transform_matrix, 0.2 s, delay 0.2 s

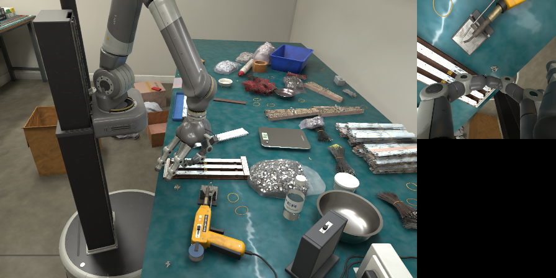R 268 -330 114, -9 -4 -100, -94 -33 10, 0, tips 0 -13 158, 30 111 168, 0 8 160, -30 110 168. Base. Camera 40 -1093 727, 30 79 -54, 95 -32 5
matrix: 0.333 -0.939 -0.088 0.268 -0.943 -0.331 -0.038 -0.330 0.007 0.095 -0.995 0.114; gripper: 0.000; thumb: 0.000 -0.013 0.158; index: 0.030 0.111 0.168; middle: 0.000 0.008 0.160; ring: -0.030 0.110 0.168
base: 0.000 0.000 0.000

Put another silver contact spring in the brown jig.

matrix: -0.189 -0.978 -0.084 0.329 -0.982 0.188 0.014 -0.242 0.002 0.085 -0.996 0.106; thumb: 0.000 -0.011 0.157; middle: 0.000 0.004 0.158
